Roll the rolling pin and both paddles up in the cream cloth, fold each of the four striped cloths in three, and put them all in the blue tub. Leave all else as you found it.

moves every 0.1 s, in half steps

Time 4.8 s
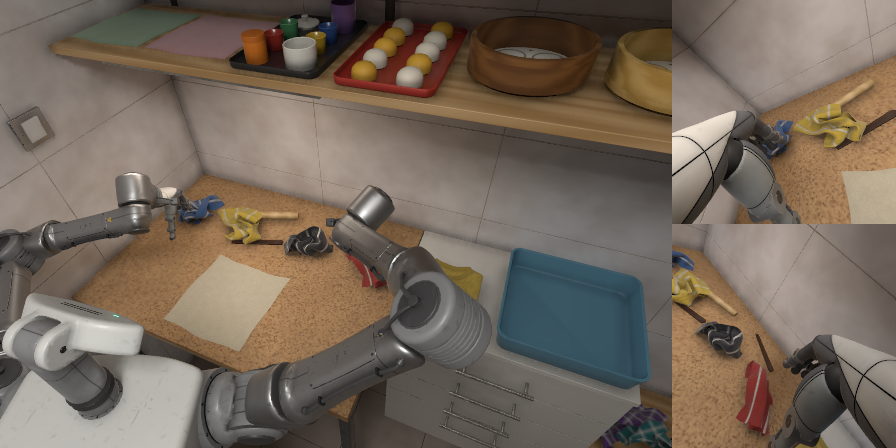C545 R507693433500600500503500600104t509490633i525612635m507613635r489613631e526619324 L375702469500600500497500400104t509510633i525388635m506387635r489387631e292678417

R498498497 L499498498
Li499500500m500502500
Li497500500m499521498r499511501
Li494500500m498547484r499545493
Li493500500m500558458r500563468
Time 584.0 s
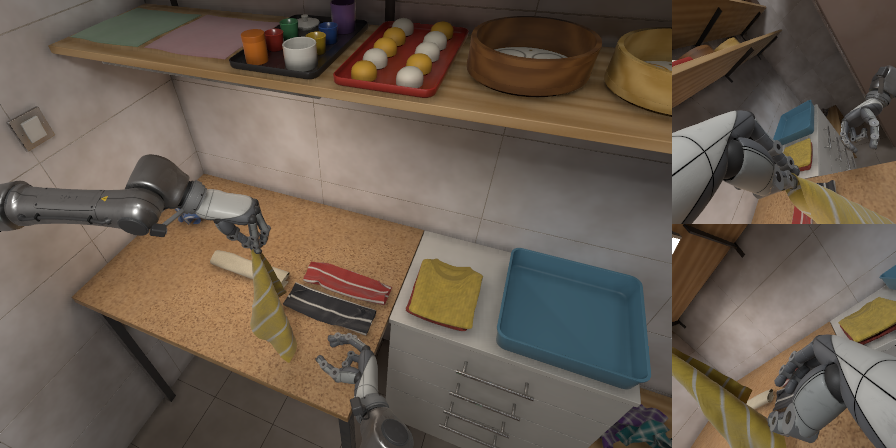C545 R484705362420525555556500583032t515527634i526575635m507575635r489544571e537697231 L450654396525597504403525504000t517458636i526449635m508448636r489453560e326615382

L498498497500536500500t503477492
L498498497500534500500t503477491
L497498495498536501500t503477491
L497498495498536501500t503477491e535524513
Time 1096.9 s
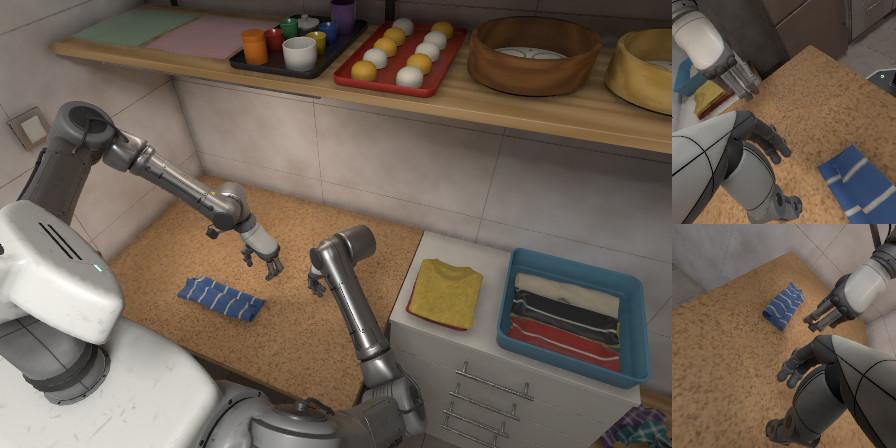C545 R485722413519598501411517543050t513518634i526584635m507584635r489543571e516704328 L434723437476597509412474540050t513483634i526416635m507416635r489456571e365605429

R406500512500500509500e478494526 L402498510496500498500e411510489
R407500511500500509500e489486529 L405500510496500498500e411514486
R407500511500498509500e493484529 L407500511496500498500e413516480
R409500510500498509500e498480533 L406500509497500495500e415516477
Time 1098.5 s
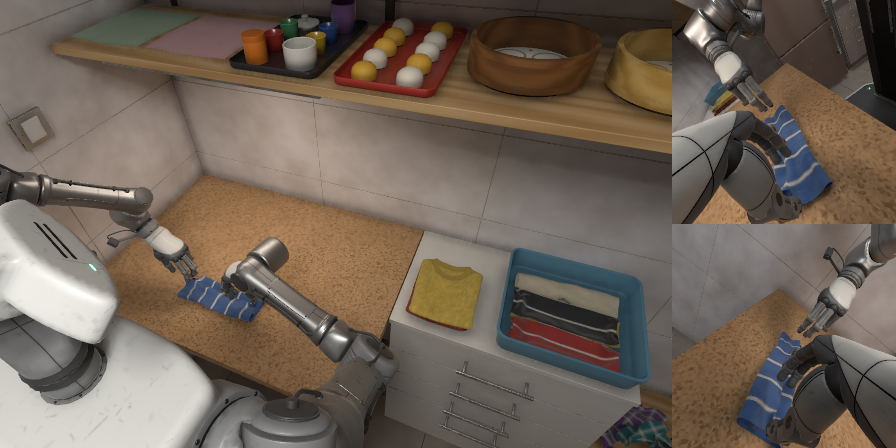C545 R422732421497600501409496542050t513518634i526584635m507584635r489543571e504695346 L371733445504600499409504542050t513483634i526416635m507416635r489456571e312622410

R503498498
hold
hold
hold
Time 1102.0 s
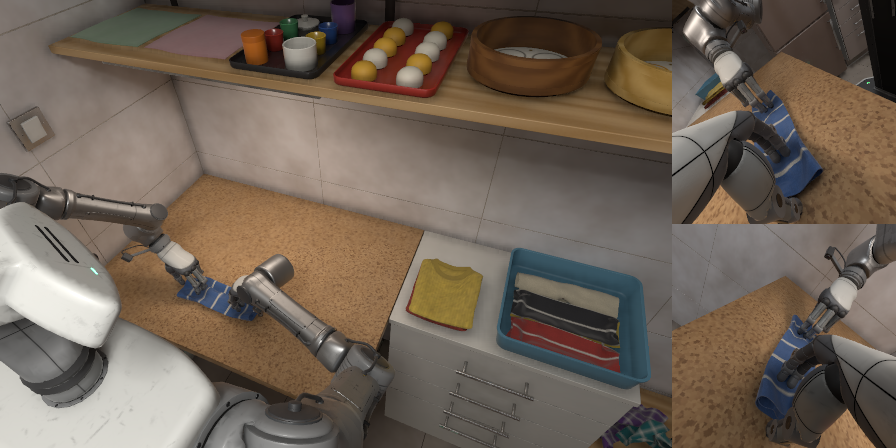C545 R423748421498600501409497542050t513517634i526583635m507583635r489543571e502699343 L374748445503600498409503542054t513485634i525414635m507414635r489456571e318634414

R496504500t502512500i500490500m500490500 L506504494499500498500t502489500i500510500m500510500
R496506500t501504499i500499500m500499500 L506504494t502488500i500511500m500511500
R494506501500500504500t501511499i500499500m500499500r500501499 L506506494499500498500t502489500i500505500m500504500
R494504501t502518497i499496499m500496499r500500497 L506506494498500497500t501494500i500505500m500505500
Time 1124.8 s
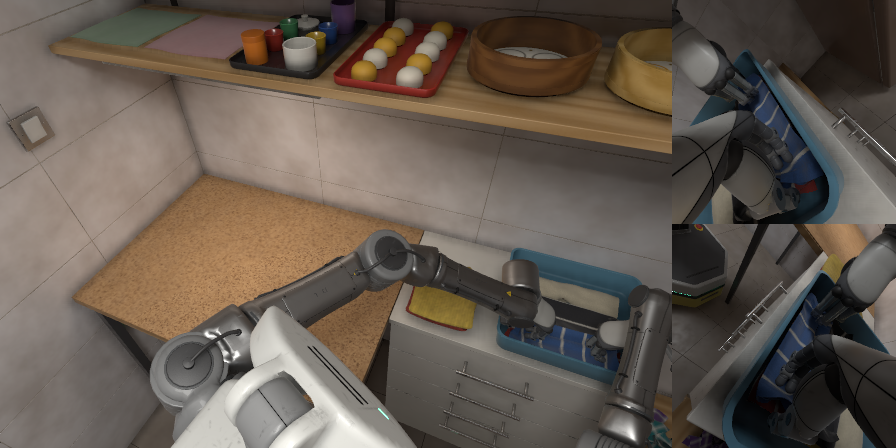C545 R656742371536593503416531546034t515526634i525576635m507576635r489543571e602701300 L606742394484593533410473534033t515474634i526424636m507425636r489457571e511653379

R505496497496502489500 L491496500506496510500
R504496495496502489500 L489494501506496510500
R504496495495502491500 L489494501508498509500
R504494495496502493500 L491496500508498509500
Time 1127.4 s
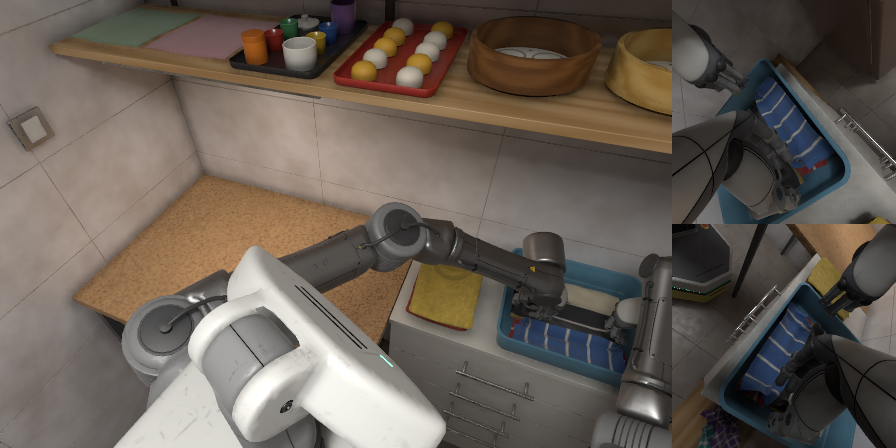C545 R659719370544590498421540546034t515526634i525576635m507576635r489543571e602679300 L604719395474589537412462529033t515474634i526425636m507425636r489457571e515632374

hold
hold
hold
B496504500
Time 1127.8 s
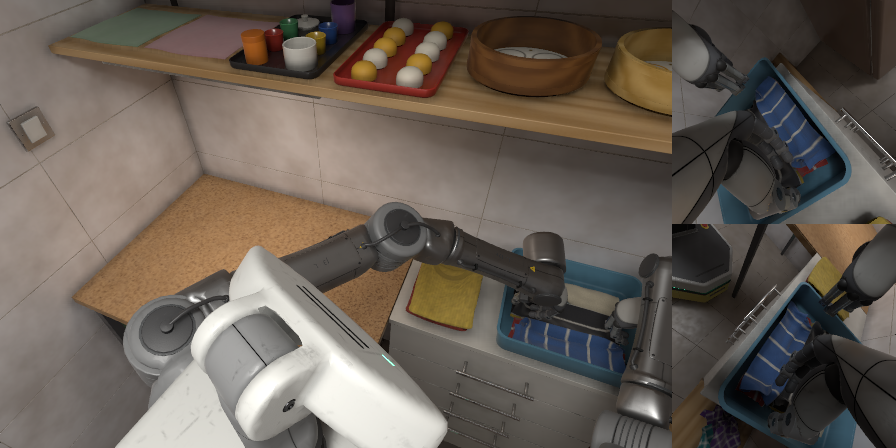C545 R659719370544590498421540546034t515526634i525576635m507576635r489543571e602679300 L604719395474589537412462529033t515474634i526425636m507425636r489457571e515632374

L495496498 B487513500
B476525500
B467534500
B461540500
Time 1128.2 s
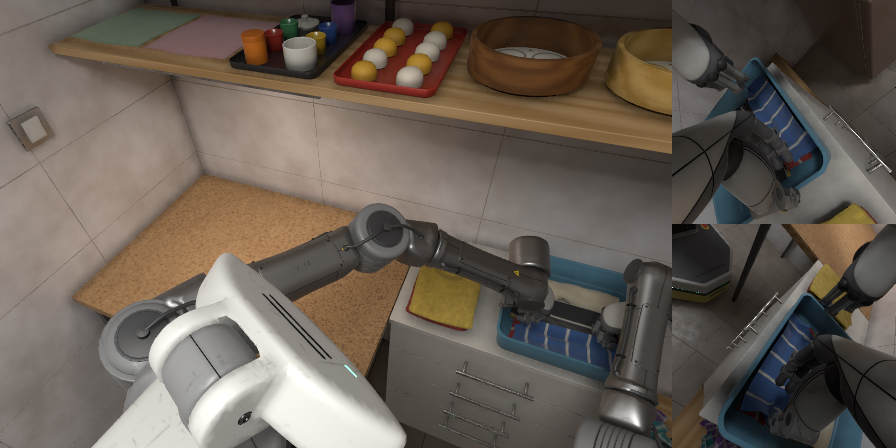C545 R648719368544590498420540546034t515526634i525576635m507576635r489543571e590680297 L593719393473589537413461529033t515474634i526425636m507425636r489457571e502631373

B458543500
R500500500 L496498498 B459543500
B463538500
B470531500
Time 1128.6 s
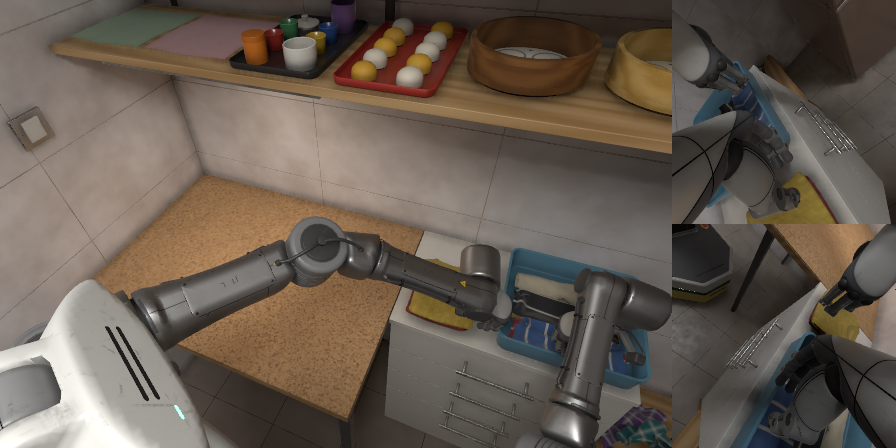C545 R623718363545589498421540546034t515526634i525576635m507576635r489543571e567679292 L568718387474589537412462529033t515474634i526425636m507425636r489457571e479632367

B480521500
B491510500
hold
hold
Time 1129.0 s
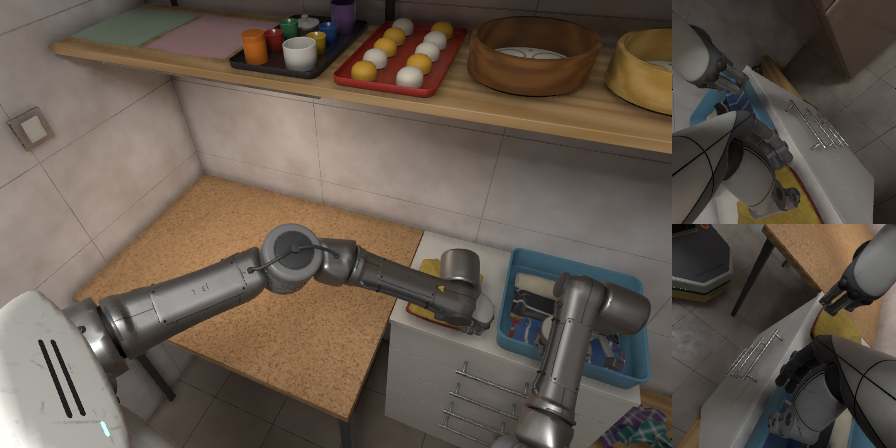C545 R615718361545589498421540546034t515526634i525576635m507576635r489543571e559679291 L561718386474589537412462529033t515474634i526425636m507425636r489457571e472632365

hold
hold
hold
hold
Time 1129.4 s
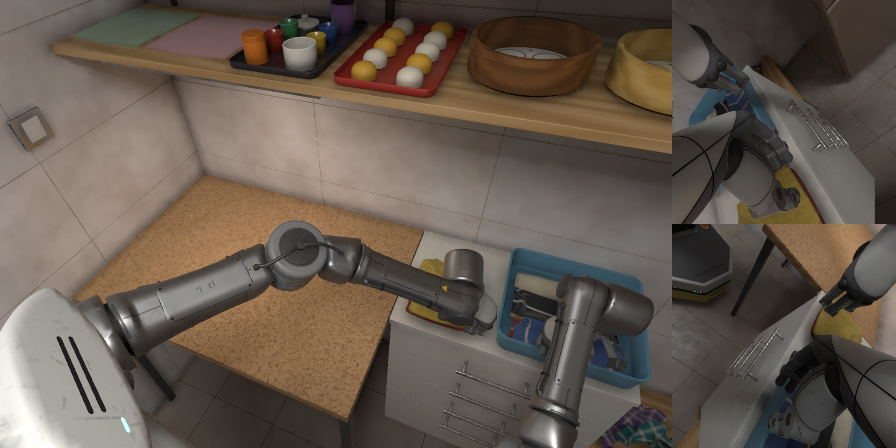C545 R616718361544590498421540546034t515526634i525576635m507576635r489543571e559679291 L562718386474589537412462529033t515474634i526425636m507425636r489457571e472631366

hold
hold
hold
hold
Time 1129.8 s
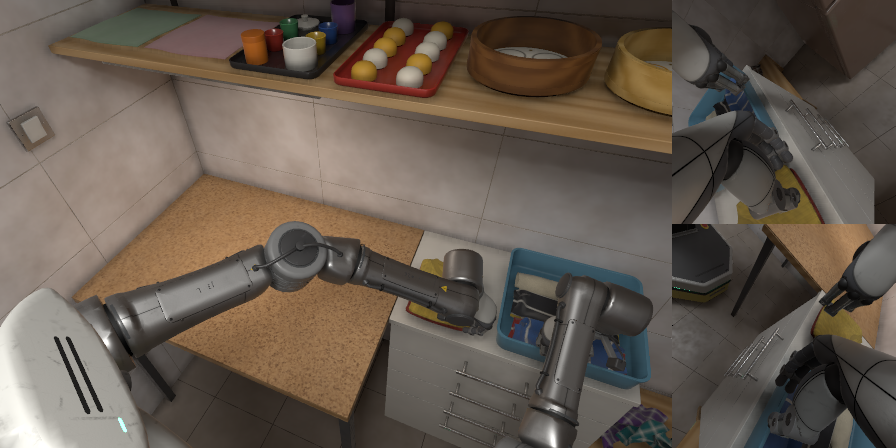C545 R616719361544590498421540546034t515526634i525576635m507576635r489543571e559679291 L562719386474589537412462529033t515474634i526425636m507425636r489457571e472632365

R494494494t499496500i500504500m500504500 L495492498499494498500t500503500i500498500m500498500
R494492490501502502500t499493500i500507500m500507500 L495488498498488497500t499506500i500494500m500494500e494510501
R495490487501504502500t498490500i500510500m500510500 L496484500496482493500t499509500i500491500m500491500e494512510
R497488486502504503500t498489500i500511500m500511500 L498484501497478490500t498511500i500489500m500489500e493506511
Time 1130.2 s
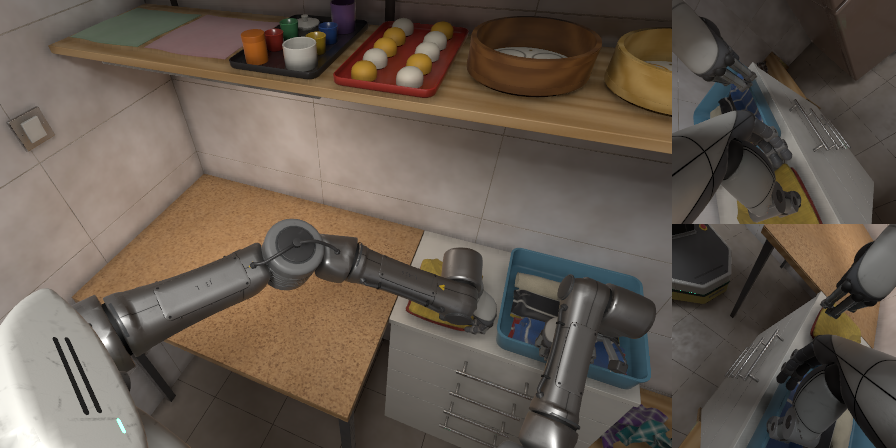C545 R616718360544590498421539547047t513519634i525582635m507582635r489543571e559680289 L562717386473590534410464523044t514479634i526419636m507419636r489457571e470632367

R495488482500504504500t498489500i500511500m500511500 L499480503497474490500t498511500i500489500m500489500
R494486478500506504500t498489500i500511500m500511500 L500476500494472490500t498511500i500489500m500489500
R494486478500506504500t498489500i500511500m500511500 L499474503494470490500t498511500i500489500m500489500
R494486478502506503500t498489500i500511500m500511500 L498476504494468490500t498511500i500489500m500489500
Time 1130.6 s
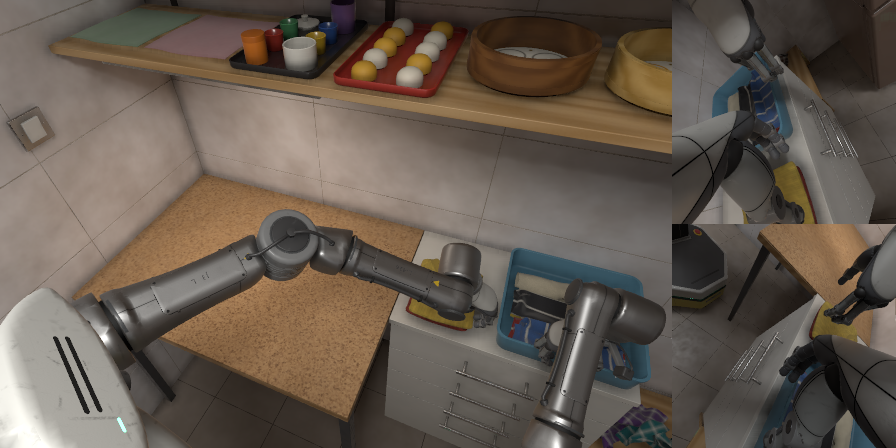C545 R615716356541591497421537550072t512507634i525595635m507595635r489543571e560682287 L563714386473593526405470508068t512491634i526406636m507407636r489457571e468629370

R494486481502504503500t498489500i500510500m500511500 L499478503494470490500t498511500i500490500m500489500
R494486481500504504500t498489500i500510500m500511500 L499478503496470489500t498511499i500490499m500489499
R494486478500506504500t499492499i500505501m500509500 L499476503496470489500t499510499i500493500m500490500
R494486478500506504500i500504500 L499476503494470490500m500493500e501488502
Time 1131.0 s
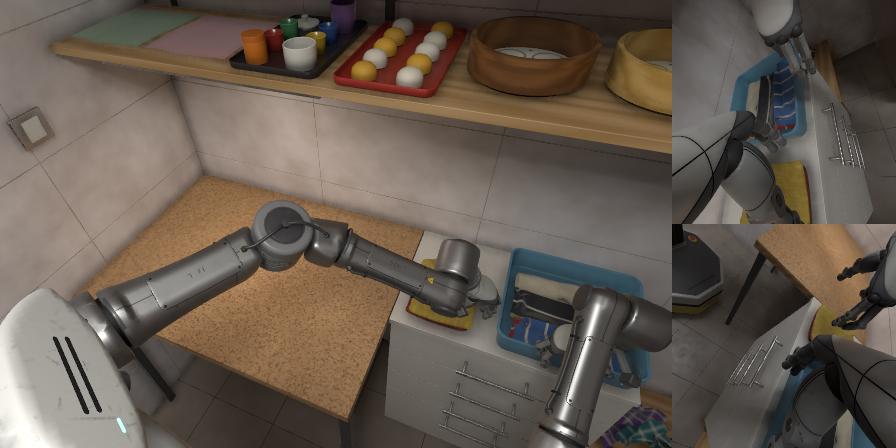C545 R614713352538592497422534553103t509492633i526610635m507611636r489543571e560683284 L563709387476596516404478485100t509507634i526391635m507391635r489457571e466626373

R494486478500506504500i500502500 L499478503494470490500i500496500
R495486480500506504500e510498485 L498478501494470490500
R494488481502506503500e513496479 L498478501495468491500
R493486479502504503500e513496479 L498476501495468491500
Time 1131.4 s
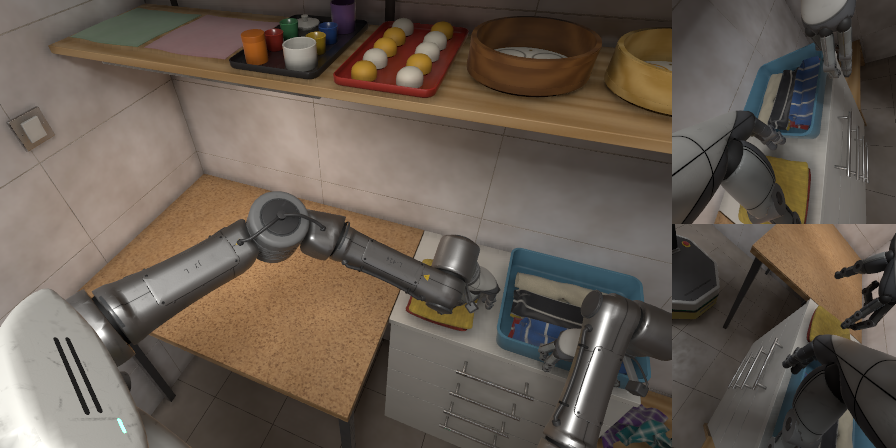C545 R614711348535594496424531557104t509490633i526612635m507613636r489543571e561684280 L564705387480598507408484465104t509510633i526389635m507387636r489457571e465622374

R494486478501504506500e512496481 L498476501496470489500
R494486478501506506500e512496481 L498478504496470489500
R494486481500506504500e512496481 L498478504494470490500
R494486481502504503500e511494480 L499478503494470490500
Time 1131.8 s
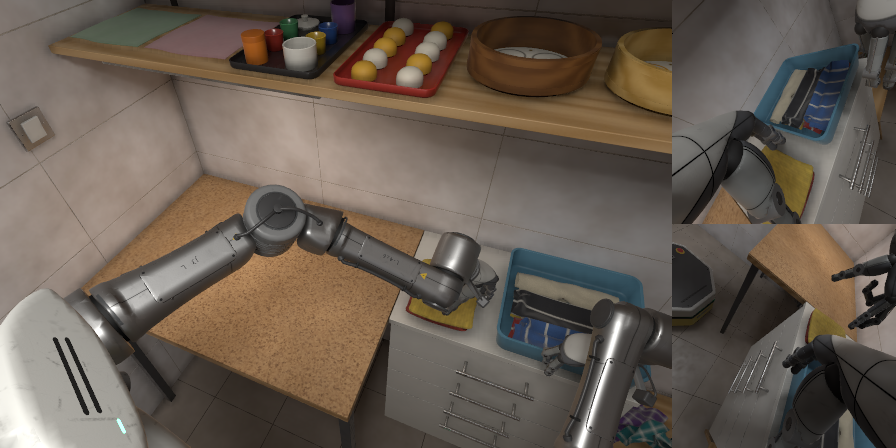C545 R613709343532595496425528560104t509490633i526612635m507613636r489543571e563685275 L565701388487599500417489446104t509510633i526389635m507387636r489457571e464620376

R495488480502504503500e511494480 L498480501495472491500
R495488482502504503500e511494482 L498480501496476493500
R495490487500504504500e512492484 L497484499498480492500
R497492490e512492489 L498488501499484494500
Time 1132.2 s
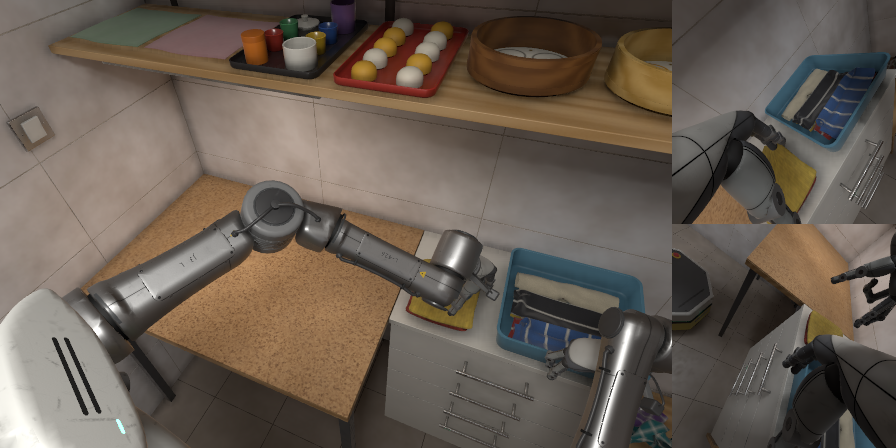C545 R612707340529596496426525562104t509490633i526612635m507613636r489543571e565684270 L566697388493600495427492432104t509510633i526389635m507387636r489457571e463618376

R496494493e508494493 L496492500
hold
hold
hold
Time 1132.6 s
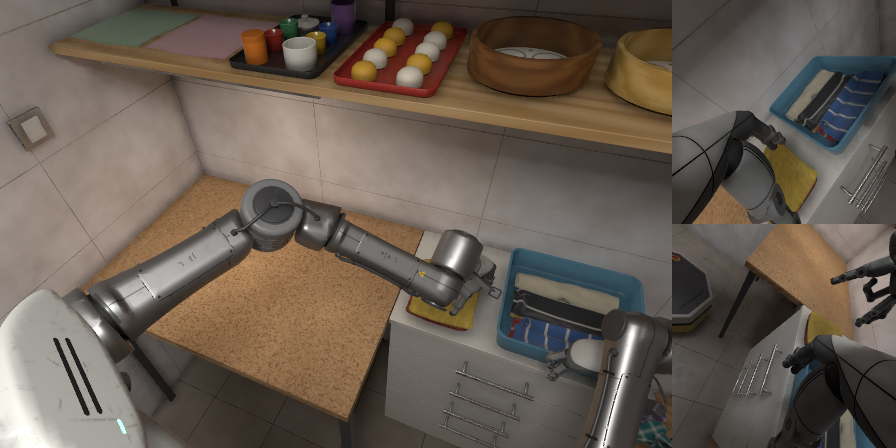C545 R612707339528596495426525562104t509490633i526612635m507613636r489543571e566684269 L566697388495600495430492429104t509510633i526389635m507387636r489457571e463618376

hold
hold
hold
hold
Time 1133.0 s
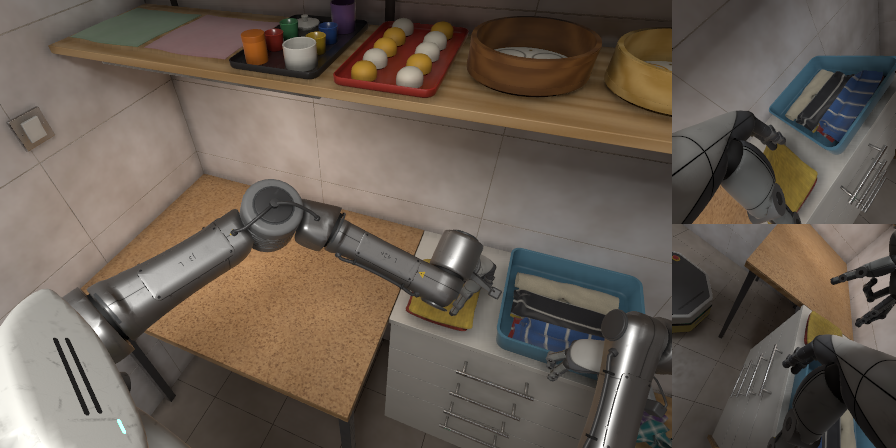C545 R612707339528596495426525562104t509490633i526612635m507613636r489543571e566684269 L566697388494600495430492429104t509510633i526389635m507387636r489457571e463618376

hold
hold
hold
hold
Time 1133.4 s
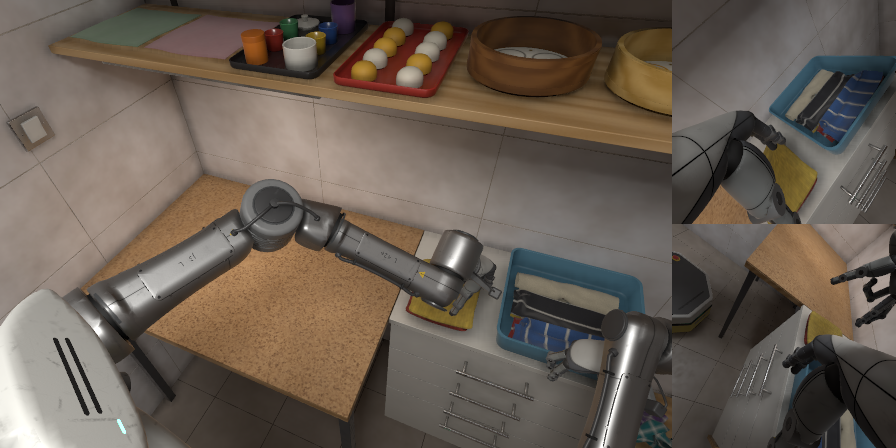C545 R612707339528596495426525562104t509490633i526612635m507613636r489543571e566684269 L566697388494600495430492429104t509510633i526389635m507387636r489457571e463618376

done
